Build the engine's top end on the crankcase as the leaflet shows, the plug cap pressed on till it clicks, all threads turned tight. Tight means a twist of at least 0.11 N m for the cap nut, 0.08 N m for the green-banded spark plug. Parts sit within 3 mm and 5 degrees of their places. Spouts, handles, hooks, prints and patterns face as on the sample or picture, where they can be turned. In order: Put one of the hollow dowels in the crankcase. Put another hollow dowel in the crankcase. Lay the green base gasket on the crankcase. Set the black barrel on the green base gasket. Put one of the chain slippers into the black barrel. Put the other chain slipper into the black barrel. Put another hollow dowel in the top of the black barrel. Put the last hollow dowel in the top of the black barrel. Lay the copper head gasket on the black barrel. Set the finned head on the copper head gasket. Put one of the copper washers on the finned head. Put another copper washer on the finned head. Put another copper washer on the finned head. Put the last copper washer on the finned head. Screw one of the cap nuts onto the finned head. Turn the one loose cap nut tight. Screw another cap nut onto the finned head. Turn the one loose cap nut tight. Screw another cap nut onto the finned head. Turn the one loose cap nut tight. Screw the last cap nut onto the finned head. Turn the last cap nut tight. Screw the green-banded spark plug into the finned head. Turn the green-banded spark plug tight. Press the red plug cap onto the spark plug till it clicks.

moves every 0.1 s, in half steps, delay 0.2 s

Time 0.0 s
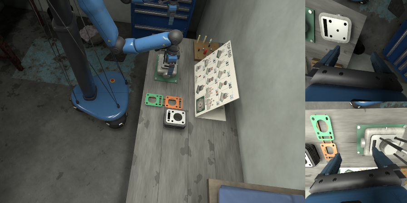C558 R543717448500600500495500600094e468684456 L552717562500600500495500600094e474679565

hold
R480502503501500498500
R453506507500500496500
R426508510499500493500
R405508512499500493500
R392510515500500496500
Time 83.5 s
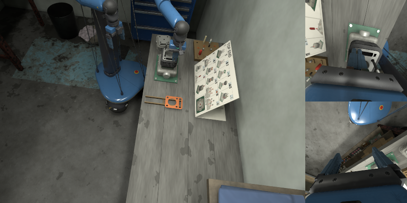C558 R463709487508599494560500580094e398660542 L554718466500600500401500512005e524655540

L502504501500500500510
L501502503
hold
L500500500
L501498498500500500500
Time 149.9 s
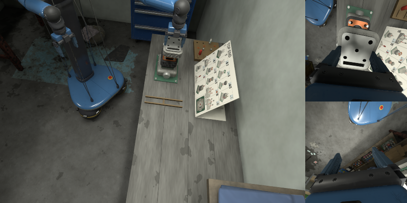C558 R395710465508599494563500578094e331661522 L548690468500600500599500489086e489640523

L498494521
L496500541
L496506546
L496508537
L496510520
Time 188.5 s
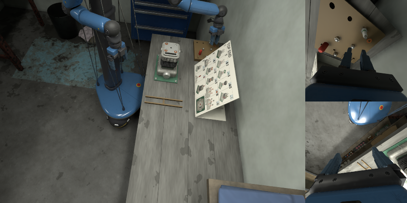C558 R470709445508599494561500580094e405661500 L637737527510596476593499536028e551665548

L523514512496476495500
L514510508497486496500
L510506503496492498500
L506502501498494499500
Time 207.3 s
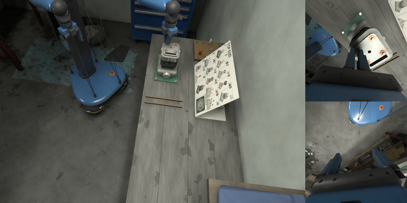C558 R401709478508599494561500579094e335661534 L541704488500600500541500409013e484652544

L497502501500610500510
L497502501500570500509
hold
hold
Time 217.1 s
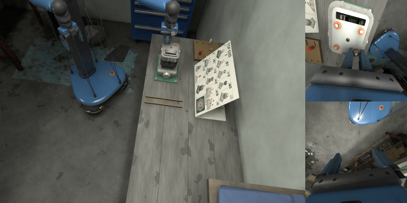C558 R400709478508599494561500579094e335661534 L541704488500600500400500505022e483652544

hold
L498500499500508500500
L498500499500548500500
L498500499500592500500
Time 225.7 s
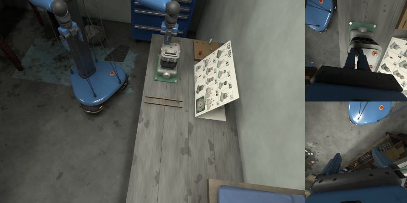C558 R401709478508599494561500579094e335661534 L541705488500600500595500470013e483652544

L497500501500614500500
L497500501500614500500
L497500501500614500500
L497500501500614500500
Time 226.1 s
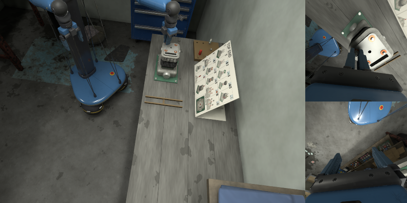C558 R401709478508599494561500579094e335661534 L541705488500600500538500408013e483652544

L497500501501608498510
L497500501501568498509
hold
L497498501
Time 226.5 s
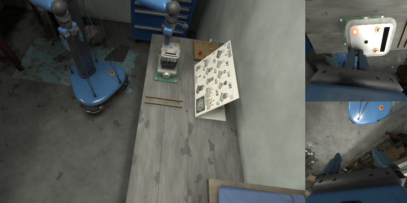C558 R401709478508599494561500579094e335661534 L541705488500600500456500410013e483652544

L500498500500500500500
hold
hold
hold
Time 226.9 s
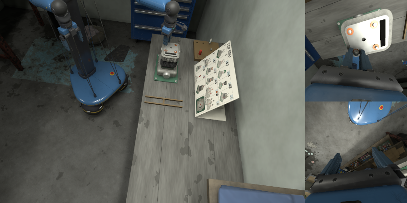C558 R400709478508599494561500579094e335661534 L540705488500600500447500415023e483652544

hold
hold
L500498500500452500500
L500498500500402500500
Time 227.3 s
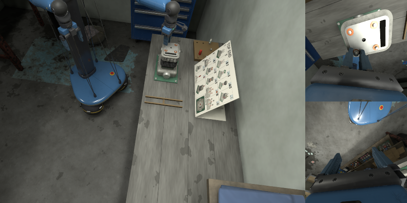C558 R401709478508599494561500579094e335661534 L541705488500600500447500415022e483652544

L500500500500386500500
L500500500500386500500
L500500500500386500500
L500500500500386500500
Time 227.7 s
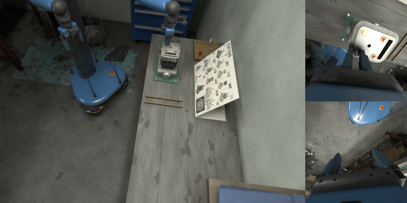C558 R400709478508599494561500579094e335661534 L541705488500600500513500401022e483652544

L500500500500386500500
L499498502500386500500
L499498502500384500500
L500500500500384500500
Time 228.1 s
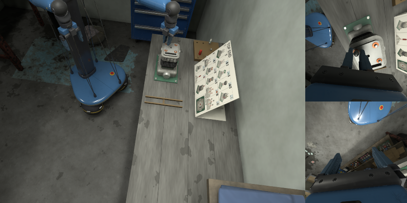C558 R400709478508599494561500579094e335661534 L541705488500600500584500446022e484652543

L500500500500386500500
L500500500498386499500
L500500500498386499500
L500500500500386500500
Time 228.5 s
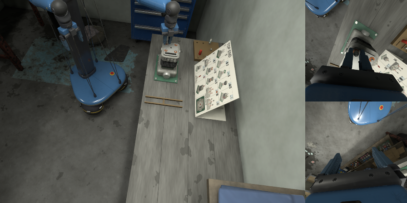C558 R400709478508599494561500579094e335661534 L541705488500600500595500530022e484652543

L500498500500386500500
L498500499500386500500
L498500499500384500500
L500500500500384500500
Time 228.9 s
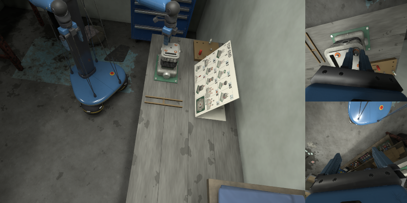C558 R400709478508599494561500579094e335661534 L541705488501600500539500592022e483652543

L499498502498386499500
L499498502498386499500
L500500500500386500500
L500500500500386500500
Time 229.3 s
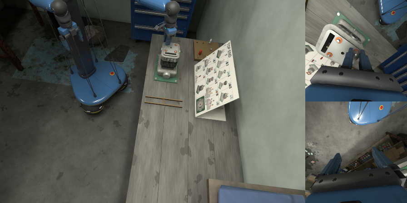C558 R401709478508599494561500579094e335661534 L541705488501600500454500589022e483652543

L500500500498384499500
L500500500498392499478
L500500500500434500500
L500498500500478500500
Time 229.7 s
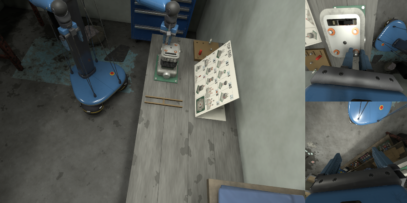C558 R400709478508599494561500579094e335661534 L541705488501600500403500522022e483652544

hold
hold
hold
L497500501499508502500
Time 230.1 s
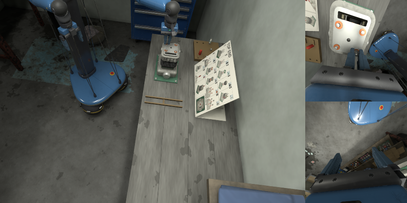C558 R401709478508599494561500579094e335661534 L541705488501600500400501503014e483652544

L497500501500548500500
L497500501502592501500
L497500501502612501500
L497500501500614500500
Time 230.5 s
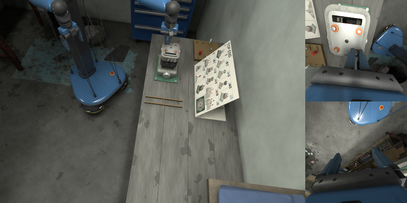C558 R401709478508599494561500579094e335661534 L541705488501600500404501528013e483652544

L497500501500614500500
L497500501500616500500
L497500501500616500500
L497500501502614501500
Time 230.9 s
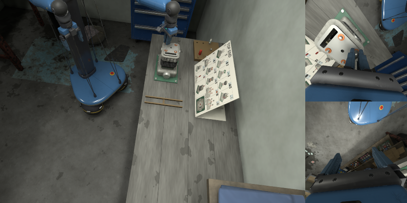C558 R401709478508599494561500579094e335661534 L541705488500600500459500591013e483652544

L497500501502616501500
L497500501500616500500
L497500501500614500500
L497500501500614500500
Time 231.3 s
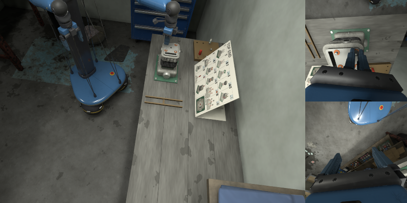C558 R401709478508599494561500579094e335661534 L541705488500600500544500590013e484652543

L497500501500616500500
L497500501500616500500
L497500501501614498500
L497500501501616498500
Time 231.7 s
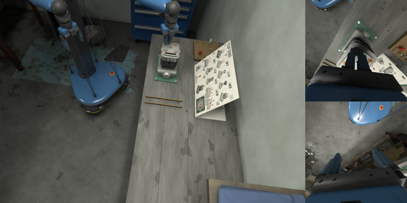C558 R401709478508599494561500579094e335661534 L541705488500600500597500524013e484652544

L497500501500616500500
L497500501500616500500
L497500501500614500500
L497500501500614500500
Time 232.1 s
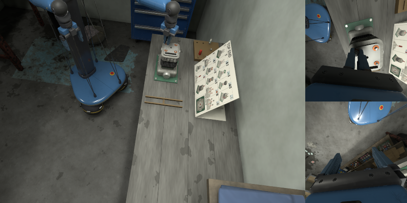C558 R401709478508599494561500579094e335661534 L541705488500600500581500441013e483652544

L499500502501616498500
L499500502501616498500
L497500501500616500500
L497500501502608501500
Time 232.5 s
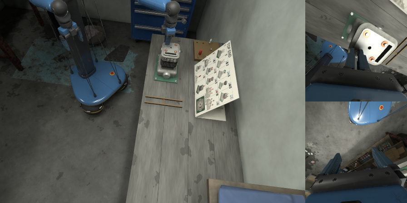C558 R401709478508599494561500579094e335661534 L541705488500600500507500400013e483652544

L497500501502568501500
L499500502500526500500
hold
hold
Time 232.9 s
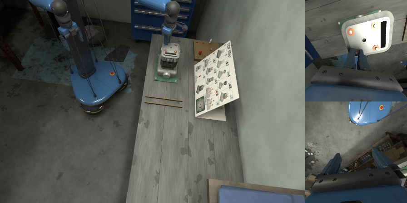C558 R401709478508599494561500579094e335661534 L541705488500600500448500414014e483652543

L500500500500502500510
L500500500500502500509
hold
hold
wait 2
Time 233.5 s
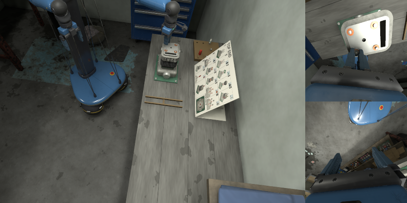C558 R400709478508599494561500579094e335661534 L541705488500600500448500415017e483652544

L500500500500494500500
L500500500500462500500
L500498500500428500500
L500498500500412500500
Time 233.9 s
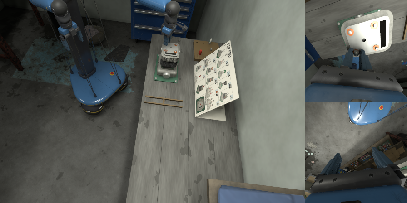C558 R400709478508599494561500579094e335661534 L541705488500600500449500414023e483652544

L500500500500408500500
L500500500500408500500
L500500500500416500500
L500498500500448500500
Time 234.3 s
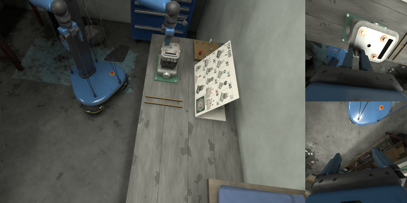C558 R400709478508599494561500579094e335661534 L541705488500600500508500400023e483652544

L500498500500482500500
hold
L497500501500500500478
hold
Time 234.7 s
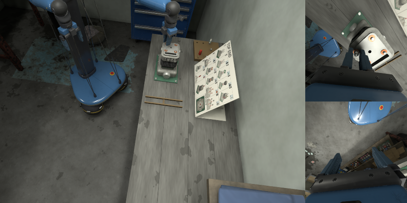C558 R400709478508599494561500579094e335661534 L541705488500600500547500412023e484652543

L500500500
hold
L499500502500506500500
L499500502500534500500
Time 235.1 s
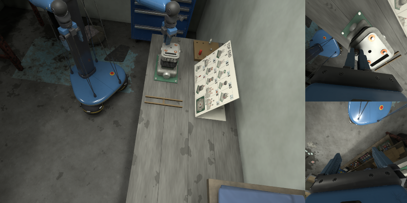C558 R401709478508599494561500579094e335661534 L541705488500600500547500412014e483652543

L499500502500566500500
L499500502500580500500
L499500502500576500500
L499500502500548500500
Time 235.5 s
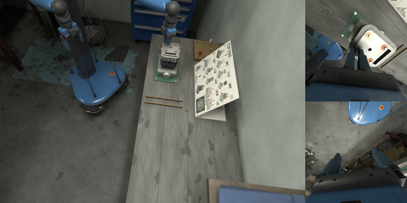C558 R401709478508599494561500579094e335661534 L541705488500600500524500403015e483652544

hold
hold
hold
L500500500500500500510
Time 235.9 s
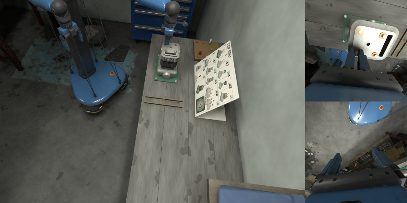C558 R400709478508599494561500579094e335661534 L541705488500600500488500401015e483652544

L500498500500500500507
hold
hold
hold
hold
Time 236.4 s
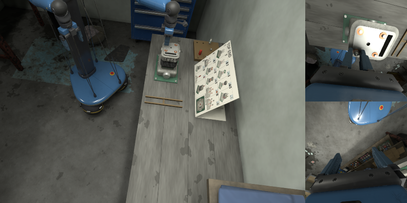C558 R401709478508599494561500579094e335661534 L541705488500600500488500401025e483652544

hold
hold
L501476503500498500500
L502454508500492500500
L505458528499470502500
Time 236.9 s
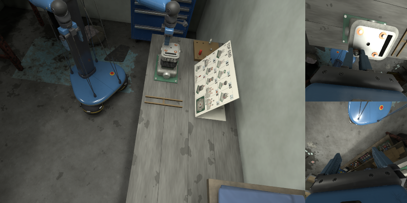C558 R400709478508599494561500579094e335661534 L541704488500600500488500401022e483652544

L510478549500448504500
L516496563498438504500
L518508569498436504500
L520520572499436502500
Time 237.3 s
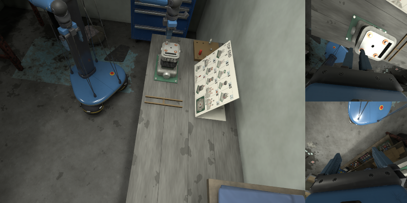C558 R400709478508599494561500579094e335661534 L543697495499600499516499401022e484654547

L521528570500436500500
L521534570500434500500
L523536571502434501500
L523540571503436499500
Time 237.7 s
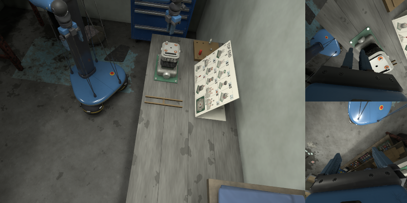C558 R401709478508599494561500579094e335661534 L547702511499600497561499421022e483659556

L523542571503436499500
L523542571502436501500
L523542571500436500500
L522542569501434498500
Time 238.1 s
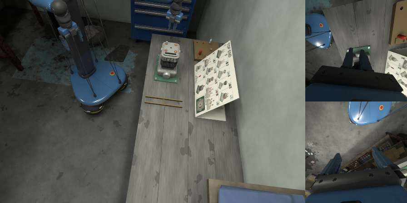C558 R400709478508599494561500579094e335661534 L553711527500600498592500460022e482662563

L520542568503434499500
L520540568502436501500
L520540568502436501500
L523538567500436500500
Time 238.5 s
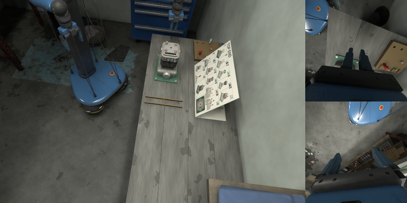C558 R400709478508599494561500579094e335661534 L558721542500600499600500509022e482663570

L523538567500436500500
L520536568500434500500
L520536565502436501500
L516530554502450501500
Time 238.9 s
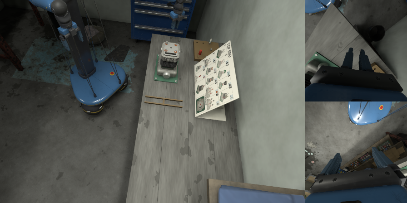C558 R400709478508599494561500579094e335661534 L563729557500600499583500555022e485663575

L512520541501464498500
L507510522501480498500
hold
hold
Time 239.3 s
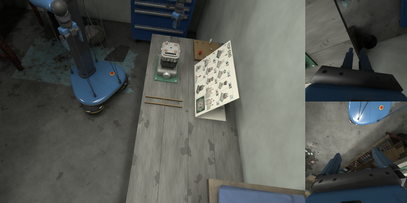C558 R401709478508599494561500579094e335661534 L566735568500600500559500581022e488661579

L499498497500500500500
hold
L500500500
B502500500
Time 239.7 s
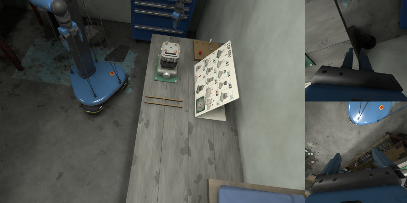C558 R400709478508599494561500579094e335661534 L566735568500600500558500581022e489661579

B506500500
B511501500
B516501500
B520501499
B524501499
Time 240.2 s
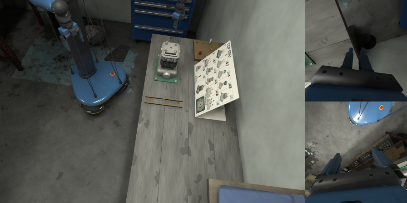C558 R402709477508599494561500579094e337661532 L568735567500600500558500581022e490661578

B527502499
B530502500
B533501500
B535501499
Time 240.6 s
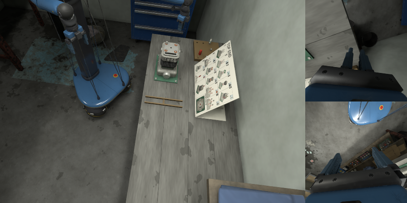C558 R411709471508599494561500579094e346661527 L577735560500600500558500581022e499661572

B537502499
B539502499
B540502499
B541502499
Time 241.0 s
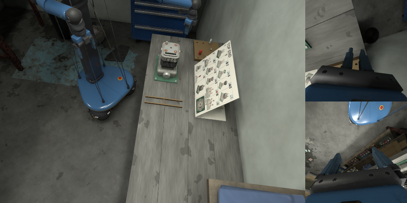C558 R423709463508599494561500579094e358661518 L589735551500600500559500581022e512661563

B541503499
B540502499
B538502499
B537502500
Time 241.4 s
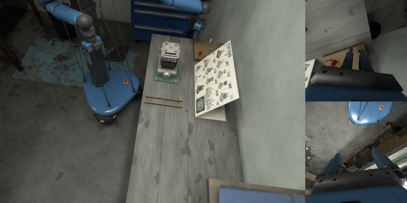C558 R438709452508599494561500579094e373661508 L604735540500600500559500581022e527661552

B536502500
B533501499
B530501499
B527502499
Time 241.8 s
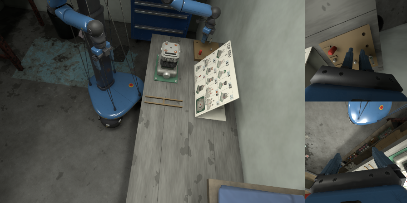C558 R452709442508599494561500579094e387661498 L618735531500600500559500581022e540661543

B523502500
B519501500
B515500500
B512500499
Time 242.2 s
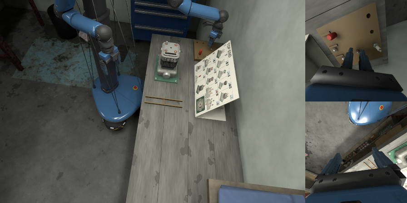C558 R462710435508599494562500579094e397661492 L628736523500600500559500581022e551661535

B507501499
hold
hold
hold
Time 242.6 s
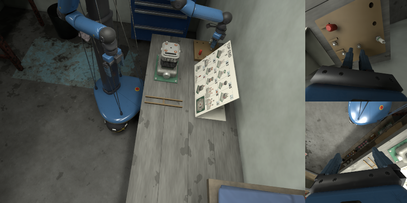C558 R466710432508599494562500579094e401661488 L633736520500600500559500581022e555661532

hold
hold
hold
L503510504
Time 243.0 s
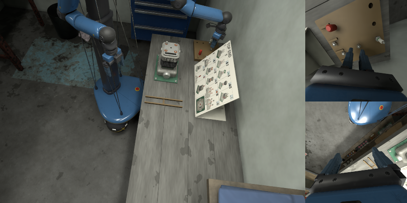C558 R465709433508599494562500579094e401661489 L632735520500600500559500581022e555661532

L503516511500498500500
L502514513
L502510508
L502508505
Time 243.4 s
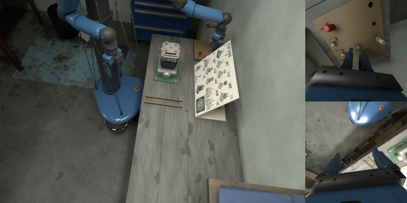C558 R466710432508599494562500579094e401661489 L633737521500600500559500581022e556661532

L503504504
hold
L500500500
hold
